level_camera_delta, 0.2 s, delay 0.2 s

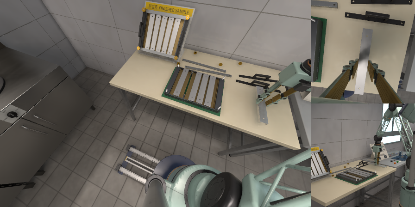R 656 552 347, 3 100 -1, 93 -3 -37, 39. Base. Camera 634, 0 86 51, 100 0 0

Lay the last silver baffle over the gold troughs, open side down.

R408484541500503502487 B500500500
